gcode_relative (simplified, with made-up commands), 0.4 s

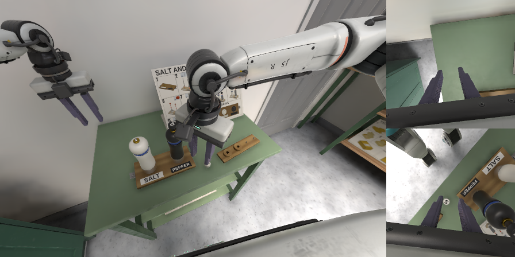R 355 -85 119, 0 -1 -100, 73 69 0, 40. L 580 280 141, 0 0 -100, 21 -98 0, 40. Base. Camera 148 -17 470, 68 -14 -72, -21 -98 0

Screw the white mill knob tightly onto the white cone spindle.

T1 G91 G1 X0.5 Y-2.3 Z-4.4 A0.2 B0.2 C4.7 S39.5
